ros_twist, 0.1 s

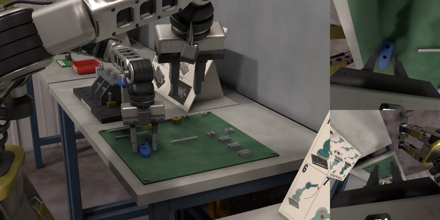R 399 -279 1129, -4 40 -92, -100 -8 1, 30. L 332 157 841, 0 0 -100, 100 6 0, 43. Base. Camera 294 -1198 1395, 7 95 -32, 100 -8 -4

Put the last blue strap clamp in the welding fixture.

right_twist: {linear: {x: 0.000, y: 0.000, z: 0.000}, angular: {x: 0.00, y: 0.00, z: 0.00}}
right_gripper: {position: 0.030}
left_twist: {linear: {x: 0.000, y: 0.000, z: 0.000}, angular: {x: 0.00, y: 0.00, z: 0.00}}
left_gripper: {position: 0.003}
cmd_vel: {linear: {x: 0.000, y: 0.000}, angular: {z: 0.00}}
